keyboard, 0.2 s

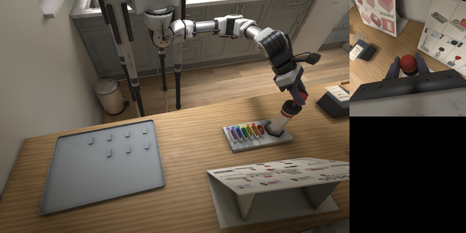R 446 424 416, 61 66 -45, -60 0 -80, 39. Base. Camera 1533, -1 78 62, 100 1 0

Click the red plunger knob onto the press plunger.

> r8 x38
